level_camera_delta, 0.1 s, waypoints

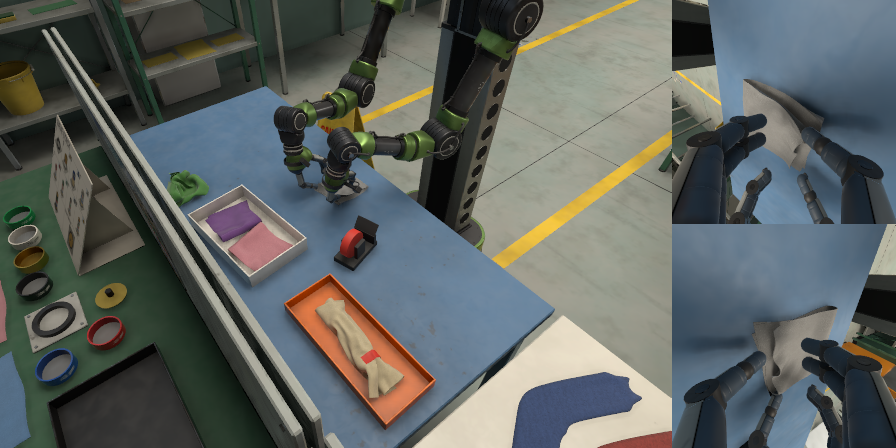R -83 894 1073, 51 84 19, 59 -50 63, 38, tips 0 -28 145, 12 27 147, -12 27 146. L -8 895 1017, 15 84 53, -59 51 -63, 38, tips 0 28 146, 12 -27 147, -12 -27 147. Base. Camera 944, -2 72 69, 100 3 0

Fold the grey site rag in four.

R477472486499500501501t500501500i500500500m500500500 L482472479499500500499t500500500i500500500m500500500 B500500500
